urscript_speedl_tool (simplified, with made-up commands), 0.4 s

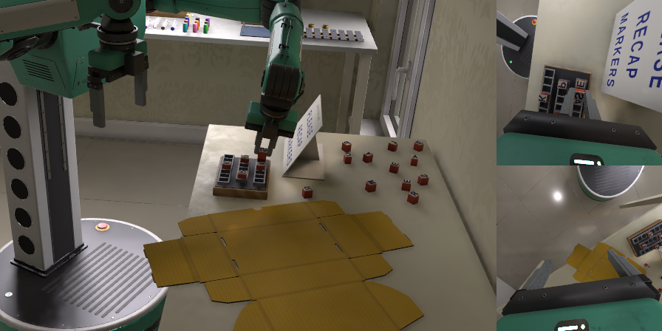R -207 480 1107, 0 100 0, 47 0 88, 110. L 74 679 1375, -11 94 33, 99 14 -6, 19. Base. Camera 754, 3 47 88, 100 -6 0

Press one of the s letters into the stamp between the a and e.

right: speedl(in_tool([0.000, 0.000, 0.000, 0.00, 0.00, 0.00]), a=5)
right: rq_move(0)
left: speedl(in_tool([-0.014, 0.004, 0.040, 0.00, 0.00, 0.00]), a=5)
left: rq_move(255)
set_base([0.000, 0.000, 0.000])
